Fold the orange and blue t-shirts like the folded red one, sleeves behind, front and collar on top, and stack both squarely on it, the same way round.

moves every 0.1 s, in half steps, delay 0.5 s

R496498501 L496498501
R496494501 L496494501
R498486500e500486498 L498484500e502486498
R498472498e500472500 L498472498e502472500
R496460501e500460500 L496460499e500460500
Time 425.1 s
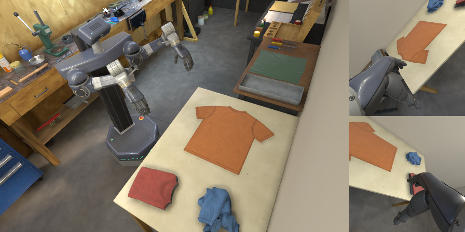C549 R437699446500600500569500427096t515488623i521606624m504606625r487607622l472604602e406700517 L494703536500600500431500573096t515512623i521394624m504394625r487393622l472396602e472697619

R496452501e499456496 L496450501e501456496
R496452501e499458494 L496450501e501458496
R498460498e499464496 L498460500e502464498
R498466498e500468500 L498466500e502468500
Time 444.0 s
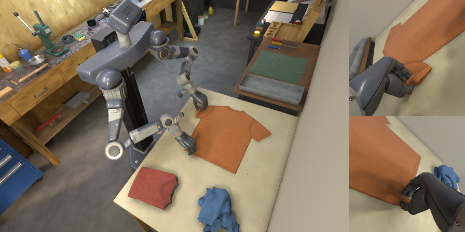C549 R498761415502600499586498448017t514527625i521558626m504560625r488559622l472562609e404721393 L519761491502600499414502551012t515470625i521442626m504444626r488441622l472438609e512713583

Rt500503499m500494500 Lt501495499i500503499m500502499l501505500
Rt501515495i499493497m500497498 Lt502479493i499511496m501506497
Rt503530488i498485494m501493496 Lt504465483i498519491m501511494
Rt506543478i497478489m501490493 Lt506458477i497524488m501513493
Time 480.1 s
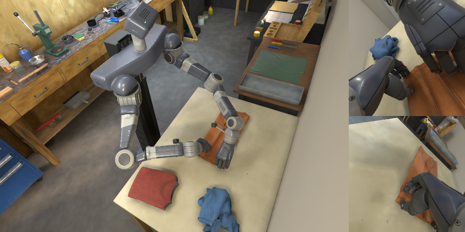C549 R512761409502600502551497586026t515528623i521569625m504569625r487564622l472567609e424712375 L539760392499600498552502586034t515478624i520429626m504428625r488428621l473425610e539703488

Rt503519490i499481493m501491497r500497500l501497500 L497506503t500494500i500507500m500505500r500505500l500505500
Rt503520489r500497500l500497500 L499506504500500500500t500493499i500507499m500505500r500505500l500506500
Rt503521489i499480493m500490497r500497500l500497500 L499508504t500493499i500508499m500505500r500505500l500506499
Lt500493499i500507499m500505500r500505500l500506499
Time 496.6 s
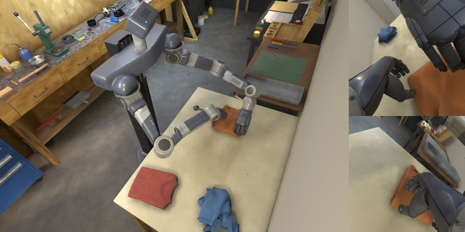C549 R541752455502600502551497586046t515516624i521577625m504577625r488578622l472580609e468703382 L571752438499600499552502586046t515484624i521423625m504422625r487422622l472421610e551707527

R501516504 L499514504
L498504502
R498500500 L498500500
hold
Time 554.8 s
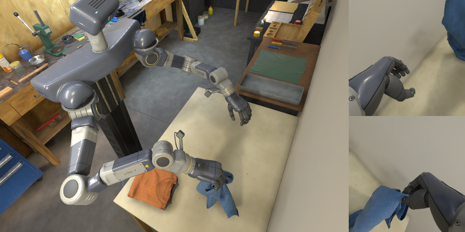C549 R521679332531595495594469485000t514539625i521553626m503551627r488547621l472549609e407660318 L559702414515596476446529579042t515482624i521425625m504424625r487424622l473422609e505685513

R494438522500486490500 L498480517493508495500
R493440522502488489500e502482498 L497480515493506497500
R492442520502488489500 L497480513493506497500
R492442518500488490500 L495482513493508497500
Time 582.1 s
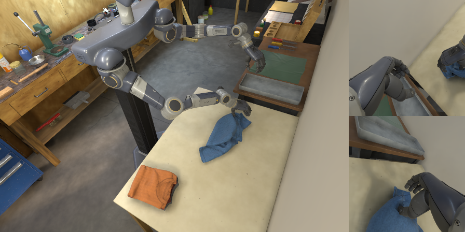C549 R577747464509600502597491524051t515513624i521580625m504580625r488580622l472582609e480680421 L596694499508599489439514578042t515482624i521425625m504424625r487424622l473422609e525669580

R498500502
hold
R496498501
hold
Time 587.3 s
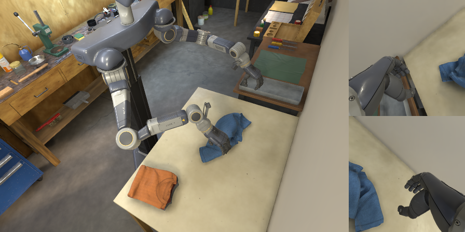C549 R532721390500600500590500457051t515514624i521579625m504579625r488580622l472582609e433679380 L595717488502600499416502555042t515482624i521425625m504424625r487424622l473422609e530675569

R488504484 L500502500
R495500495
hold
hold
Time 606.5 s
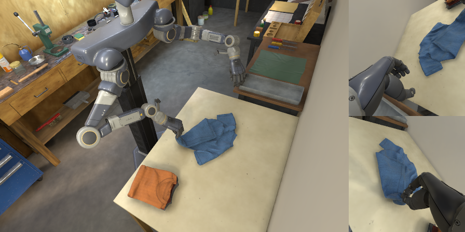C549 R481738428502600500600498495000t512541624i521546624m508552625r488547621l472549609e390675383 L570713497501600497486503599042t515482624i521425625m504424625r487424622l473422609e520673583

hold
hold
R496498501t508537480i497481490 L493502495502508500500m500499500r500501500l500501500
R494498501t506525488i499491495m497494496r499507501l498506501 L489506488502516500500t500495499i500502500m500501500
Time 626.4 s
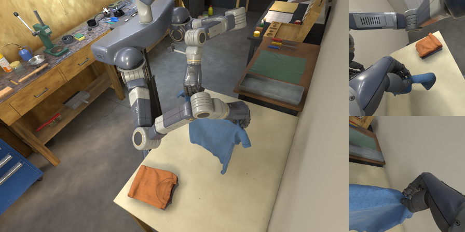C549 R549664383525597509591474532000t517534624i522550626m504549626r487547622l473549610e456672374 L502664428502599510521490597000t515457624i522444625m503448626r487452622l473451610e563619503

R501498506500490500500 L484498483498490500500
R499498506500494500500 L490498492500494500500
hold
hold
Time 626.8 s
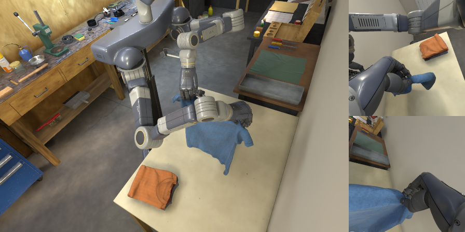C549 R550664383524596512586473543000t517534624i522550626m504549626r487547622l473549610e458670374 L497664422501599510510489599000t515457624i522444625m503448626r487452622l473451610e559618495

hold
hold
hold
R499498504 L499500504
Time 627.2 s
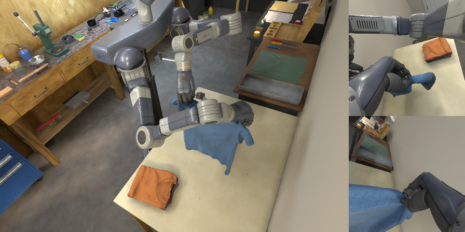C549 R550664383524596514583472549000t517534624i522550626m504548626r487547622l473549610e460670375 L494664418500599510502490599000t515457624i522444625m503448626r487452622l473451610e555617490

hold
hold
hold
hold
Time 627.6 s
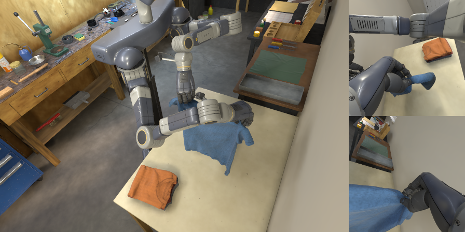C549 R550664383524596514583472549000t517534624i522550626m504548626r487547622l473549610e460670375 L494664418500599510502490599000t515457624i522444625m503448626r487452622l473451610e555617490

hold
hold
hold
hold
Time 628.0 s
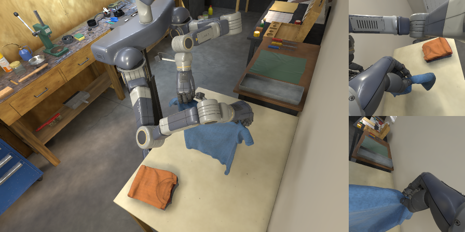C549 R550664383524596514583472549000t517534624i522550626m504548626r487547622l473549610e460670375 L494664418500599510503490599000t515457624i522444625m503448626r487452622l473451610e555617490

hold
hold
hold
hold
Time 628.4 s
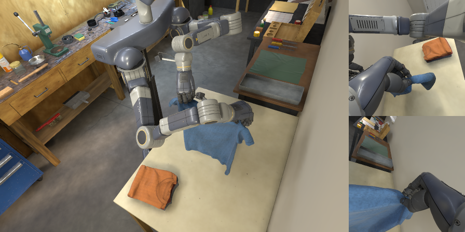C549 R550664383524596514583472549000t517534624i522550626m504548626r487547622l473549610e460670375 L494664418500599510503490599000t515457624i522444625m503448626r487452622l473451610e555618490

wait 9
R498510498 L495512497
R494524493 L492524492
R494530489 L490530492
R496532491 L490532494500498500500
R497532497e491512504 L491534496502498500500
R498534500 L494532499
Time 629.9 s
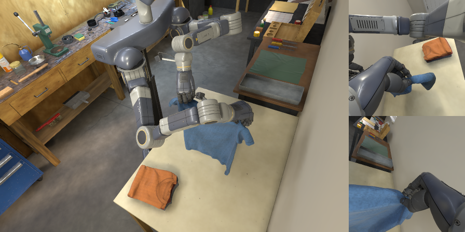C549 R550664383524596514583472549000t517534624i522550626m504548626r487547622l473549610e460670375 L494664418500599510503490599000t515457624i522444625m503448626r487452622l473451610e555617490

R498532500 L497532503e499510496
R501530506 L499532506500500500500e502510500
R507528515 L505528513502500500500e507512505
R514526526 L511528522502502500500e513514512
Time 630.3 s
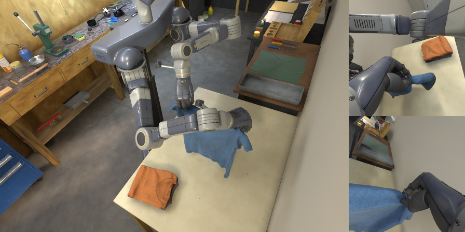C549 R549672381524596515583472549000t517534624i522550626m504548626r487547622l473549610e458674376 L493671415500599511502489599000t515457624i522444625m503448626r487452622l473451610e554621487

R518526535500498498500 L519528533502502500500e522512524
R524526544 L524526544
R525526548 L525526548502500500500
R525526550500500498500 L525526550504502499500
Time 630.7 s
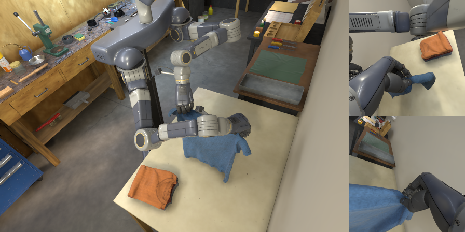C549 R549679381524596514583472549000t517534624i522550626m504548626r487547622l473549610e456678378 L492679415500599512502488599000t515457624i522444625m503448626r487452622l473451610e554623485

R524526546 L524528546504502501500
R523530542502500498500 L523530542504500501500e520512537
R523532540 L523532540504500499500e518510535
R522532542502500498500 L523534540504502499500e518512537
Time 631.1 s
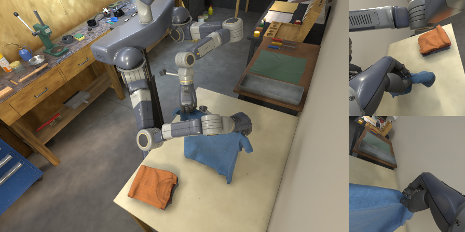C549 R554685388524596515582472549000t517534624i522550626m504548626r487547622l473549610e457682381 L497685423501599514503486599000t515457624i522444625m503448626r487452622l473451610e558626490

R522532542502500498500 L523534542504502499500
R523532542502498498500 L522534542504500499500
R523534542 L522534542504500499500
R522536542502500498500e509512514 L523534542504500499500
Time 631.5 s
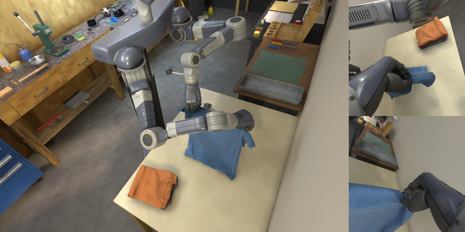C549 R560692398526595515582470549000t517534624i522550626m504548626r487547622l473549610e459686385 L503692432501599517503483599000t515457624i522444625m503448626r487452622l473451610e564629499

R521536540501500496500 L523536542504500499500
R521534540 L523536542504502499500e512512545
R523534542502500498500 L523536542506502501500e509506541
R523534542501500496500 L521534540
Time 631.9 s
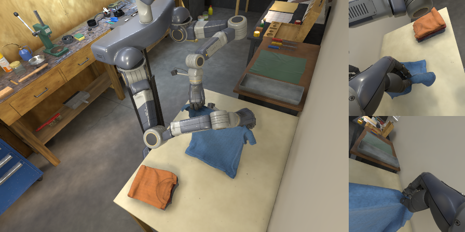C549 R565700407527595517581469550000t517534624i522550626m504548626r487547622l473549610e462690389 L508700441501598520504480598000t515457624i522444625m503448626r487452622l473451610e567632507

R521536540 L521536540504500499500
R521536540502500498500 L521536540506500499500
R521534540501500496500 L523534538506500499500
R521534538501500496500 L523534538506500499500
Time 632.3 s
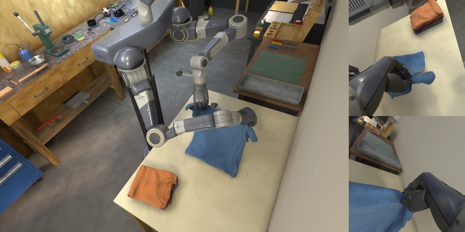C549 R570708416528594518580467549000t517535624i522550626m504548626r487547622l473549610e463694393 L513708450502597523505477597000t515457624i522444625m503448626r487452622l473451610e570636516

R518534537501500496500 L521536538506500499500e501506533
R518532537501500496500e508508508 L518534537506500499500e499504533
R520532537503500497500e516502515 L518532537e499506533
R520530535503500497500 L520532535504500501500
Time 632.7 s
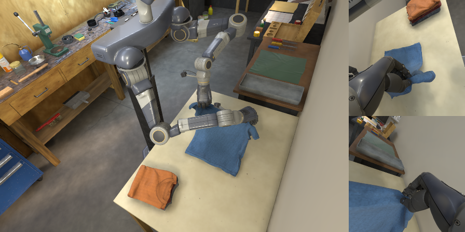C549 R576716425530593519580464549000t517535624i522550626m504548626r487547622l473549610e466696398 L519716459502596526505474596000t515457624i522444625m503448626r487452622l473451610e572638525

R518532535 L520532535506500501500
R517530533501500496500 L517532533506498499500
R517526531 L517530533506498499500
R515526532501500496500 L517528531506500499500
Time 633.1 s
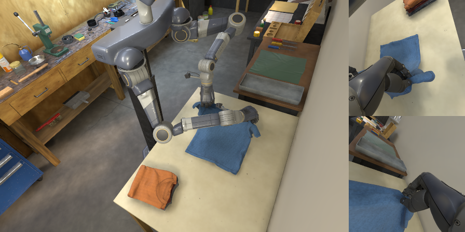C549 R581724433533592520578462549000t517535624i522550626m504548626r487547622l473549610e468699401 L524724467502595530505469595000t515457624i522444625m503447626r487452622l473451610e572640533

R515526530503500495500 L517526529506500499500
R515524530503500495500i496475487 L514524528504500499500
R514522528501500496500 L514524526504500499500e499496513
R512522526501500496500 L514522526506500499500
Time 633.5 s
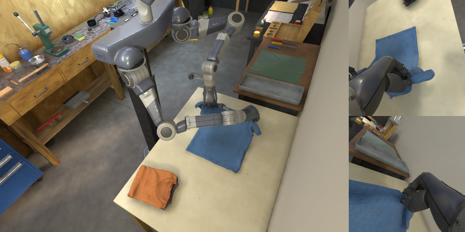C549 R585731441535591522578459548000t517535624i522551626m504548626r487547622l473549610e472700406 L528731475502594534505466594000t515457624i522444625m503447626r487452622l473451610e571642540

R511520522e516494515 L513520524
R511518520502500498500 L511518522504500499500
R509516521501500496500 L509518521504500501500
R506514517 L508516517
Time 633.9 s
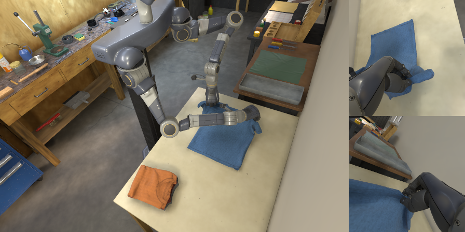C549 R589737447537590523576456548000t517535624i522551626m504548626r487547622l473549610e475700410 L532737482502593537505462593000t515457624i522444625m503447626r487452622l473451610e571643545

R502508510 L502508510502500500500
hold
hold
R498496498502500500500
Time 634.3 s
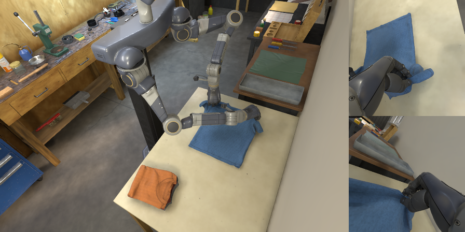C549 R593742452539589524575454547000t517535624i522551626m504548626r487547622l473549610e478700413 L536742487503591541505459591000t515457624i522444625m503447626r487452622l473451610e570643547

hold
hold
hold
L498500500
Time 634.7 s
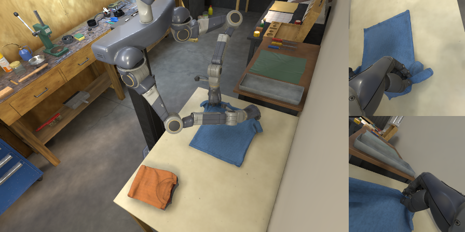C549 R593744454540589524575454547000t517535624i522551626m504548626r487547622l473549610e479700415 L537743489502591542505458591000t515457624i522444625m503447626r487452622l473451610e570643548

L498500498
R496496499 L497500497
hold
hold
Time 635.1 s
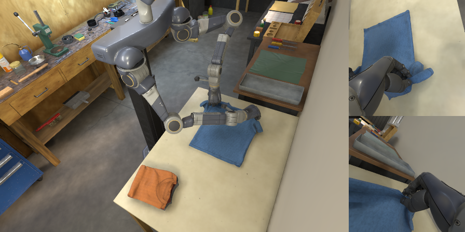C549 R594743454540588525575453547000t517535624i522551626m504548626r487547622l473549610e479700415 L537743489502591542505458591000t515457624i522444625m503447626r487452622l473451610e570643548

R498498498
hold
hold
hold
hold
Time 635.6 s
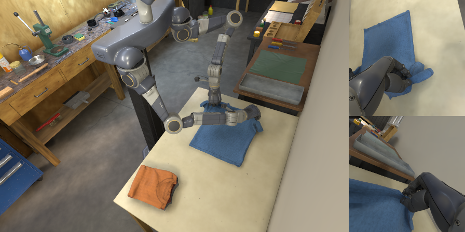C549 R593743454540588525575453547000t517535624i522551626m504548626r487547622l473549610e479700415 L537743488502591542505458591000t515457624i522444625m503447626r487452622l473451610e570643548

hold
R499498504502500498500 L499500504502500500500
R501498506501500496500 L502500508506500499500
R502500508503500495500 L502500510508500498500
R502500510505500493500 L502500510508500500500
R502502510505500493500 L502500510508500500500
R504502509505500493500 L504502507508500498500
R502502508504500491500 L502504508510500500500
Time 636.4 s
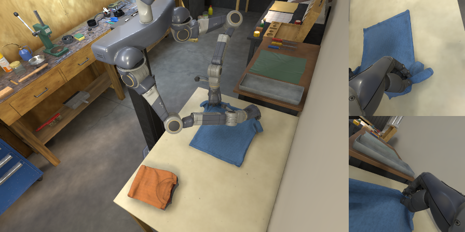C549 R594743455541588525575452546000t517535624i522551626m504548626r487547622l473549610e479700416 L537743489502590543505457590000t515457624i522444625m503447626r487452622l473451610e570643548

R499504506504500491500 L501504506510500500500
R498506502505500493500 L498504502510500500500
R498508500505502493500 L498506502510500500500
R498512500505502493500 L498512500508500498500m502514493
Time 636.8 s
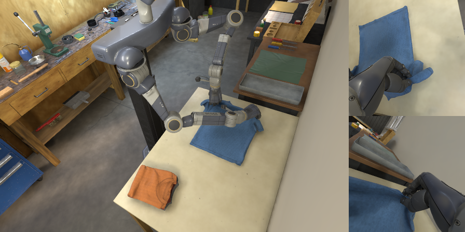C549 R595744457544585528572447545000t517535624i522551626m504548626r487547622l473549610e479702418 L538744491503588548505452587000t515457624i522444625m503447626r487452622l473451610e570642546

R496516501503500493500 L496516499508500498500e501524485
R496518499503500493500 L496520499508500498500e499536496
R495520497503500495500 L496522499506500501500e497536495
R497518497503500495500 L498522498504500499500
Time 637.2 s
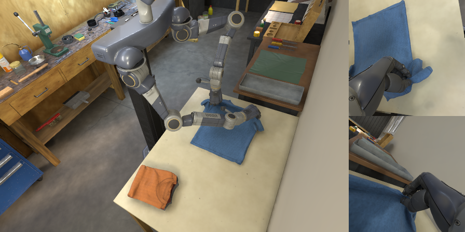C549 R596745458549581531569442543000t517535624i522551626m504548626r487547622l473549610e479703422 L539745493503583555505445583000t515457624i522444625m503448626r487452622l473451610e571641542

R496514499 L495520497504500499500
R496506499
hold
L498500500
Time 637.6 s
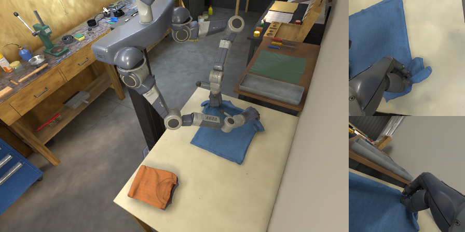C549 R596749458553578533566437541000t517535624i522551626m504548626r487547622l473549610e479704426 L539748493503580560505440580000t515457624i522444625m503448626r487453622l473451610e571647539

hold
R498498498
R494500493 L494498493
R491500486 L489498486
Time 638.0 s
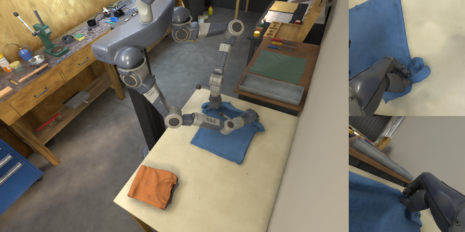C549 R595752458555577534565436540000t517535624i522551626m504548626r487547622l473549610e480704428 L539752492503579562505438579000t515457624i522444625m503448626r487453622l473451610e571650537

R488500480 L486500481
R485500479 L485502479
R483502479 L485504479
R483504479 L485504479498498500500
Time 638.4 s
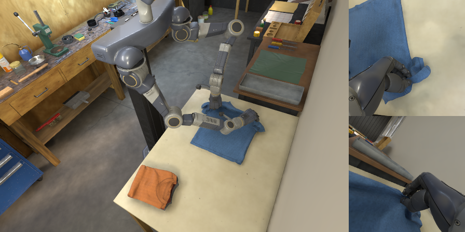C549 R595752458555577534565436540000t517535624i522551626m504548626r487547622l473549610e480704428 L539752492503579561504438579000t515457624i522444625m503448626r487453622l473451610e571651537

R485506479498498502500 L485506479496498501500
R488506480 L486508481496500499500
R490506482498500502500 L486508485
R491506486 L489506488498500500500
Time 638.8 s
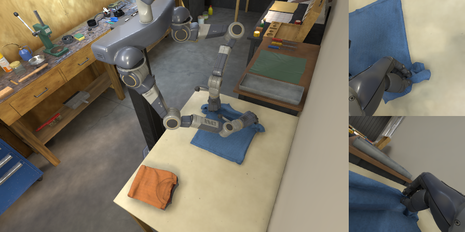C549 R593752453555577534565436540000t517535624i522551626m504548626r487547622l473549610e478705426 L536752488503579561505438579000t515457624i522444625m503448626r487453622l473451610e571652533

R492502492498500500500 L494504493498500500500
hold
hold
hold
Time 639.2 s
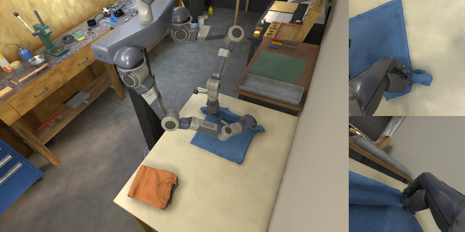C549 R590754449553578533566437541000t517535624i522551626m504548626r487547622l473549610e476705425 L534754483503580560504440580000t515457624i522444625m503448626r487453622l473451610e570656530

hold
L496498501
hold
hold
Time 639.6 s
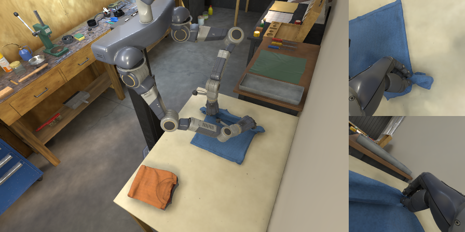C549 R589755447553578533566438542000t517535624i522551626m504548626r487547622l473549610e475706424 L533755482503581559504441581000t515457624i522444625m503448626r487453622l473451610e570657528

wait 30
Rt503538480i496476488m501488493r500501500l499500500 Lt506464479m502513493
Rt501525489i498489495m500499496r499508501l497508501 Lt503479489i498510495m501503496r499492501l499494501
Rt499500498i499510500m500515500r498525503l497517501 Lt501507499i499492500m499488500r499480501l498480501
Rt498483500i499523500m500524500r500524500l500527500 Lt499525501i499481500m498478499r500472500l499472500
Rt497477501i499523499m501521500r500521499l502523499 Lt500529501i500480500m499480499r500477499l501478499
Rt498479501i500519498m500515499r502510498l502513499 Lm500485499r501487499
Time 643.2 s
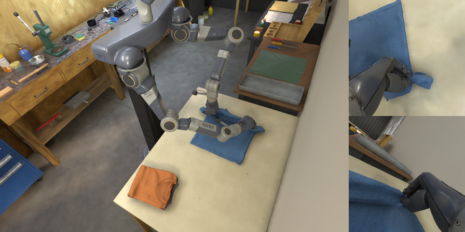C549 R589755447553579533566438542000t517535624i522551626m504548626r487547622l473549610e475706424 L533755482503581559504441581000t515457624i522444625m503448626r487453622l473451610e570657528

Rt499492500i500507499m500508499r501506499l501505499 Lt500509500i500495500m500494500l501496499
Rt500499500m500504500 Lt500501500m500498500
Li500501500
hold
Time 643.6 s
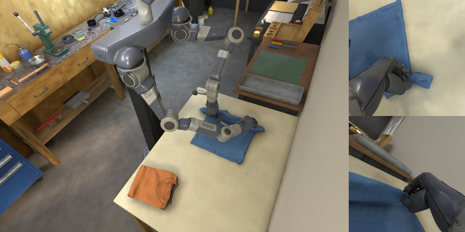C549 R589755447553578533566438542012t517534623i521560626m504561626r486567624l470565611e475706424 L533755482503581559504441581011t516463623i521436625m504437626r486435623l471433611e570657528

R498500500
Rt500501500
hold
hold
